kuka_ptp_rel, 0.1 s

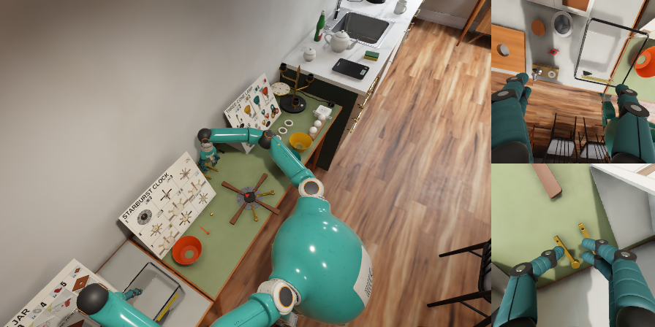R joints 118 65 -74 68 97 -95 -24, 639 -282 86, 0 1 -100, 58 81 1, 26, tips 0 -22 145, 12 21 146, -12 21 146. L joints 158 88 -104 63 -73 114 -84, 519 480 291, 0 0 -100, 0 -100 0, 126, tips 0 75 145, 12 -74 147, -12 -74 147. Torso joints 323. Base. Camera 102 469 1298, 24 -55 -80, -92 -40 0

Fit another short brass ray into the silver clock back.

R: PTP_REL {A1 -0.49, A2 -3.75, A3 -0.04, A4 -5.88, A5 -1.13, A6 0.95, A7 -9.83}
R: GRIP(26.0)
L: PTP_REL {A1 0.04, A2 0.02, A3 0.01, A4 0.08, A5 0.00, A6 0.02, A7 0.07}
